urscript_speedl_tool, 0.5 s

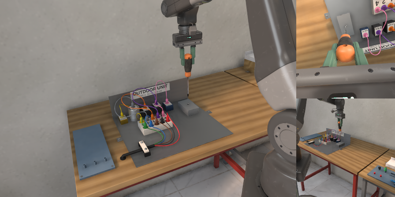R 138 313 914, 0 100 0, -98 0 -18, 31. Base. Camera 1333, -4 46 89, 100 10 0

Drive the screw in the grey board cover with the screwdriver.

speedl(in_tool([0.002, 0.002, 0.045, -0.03, 0.08, 0.00]), a=5)
rq_move(205)
set_base([0.000, 0.000, 0.000])
